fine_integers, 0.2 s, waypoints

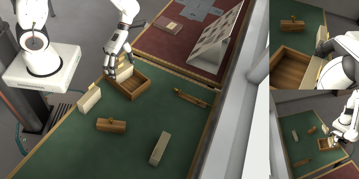R 439 61 841, 25 -19 -95, -62 -79 0, 118, tips 23 -2 177, 34 137 178, 9 137 178, -14 61 80, -31 59 73. Base. Camera 534 -635 1567, -2 62 -79, 99 11 7
43903,6120,84106,28419,-9807,4600,11759,2280,-164,17706,3365,13707,17823,928,13743,17797,-1411,6095,7965,-3120,5933,7252,0,0,0

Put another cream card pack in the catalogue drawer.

43872,6106,84453,28450,-9833,4573,12434,2318,-558,17660,3403,14066,17830,951,14034,17786,-1430,6134,7930,-3046,5885,7286,-31,-37,0
